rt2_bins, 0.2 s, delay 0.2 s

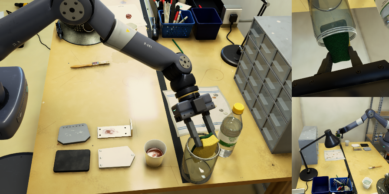R 717 -226 929, 28 -79 -55, 94 34 0, 42. Camera 447 -736 1602, 13 71 -69, 99 -13 5

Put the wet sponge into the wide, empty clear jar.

0 128 128 127 128 128 128 89
